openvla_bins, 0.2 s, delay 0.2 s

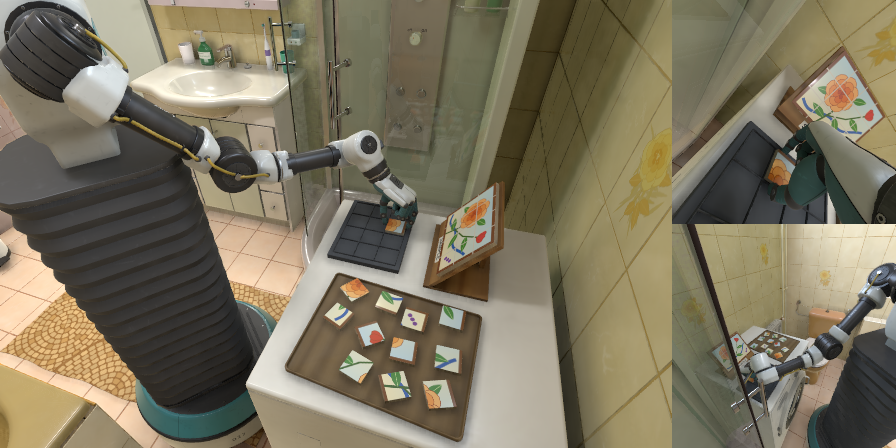R 162 -5 976, -1 85 53, 94 19 -27, 30, tips 14 15 124, 15 76 126, 6 45 63, -10 42 56, -22 42 51. Base. Camera 674, -4 -75 -66

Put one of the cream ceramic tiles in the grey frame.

126 123 117 130 135 128 109 129 129 128 128 128 128 128 129 130 128 128 131 128 128 131 128 128 128
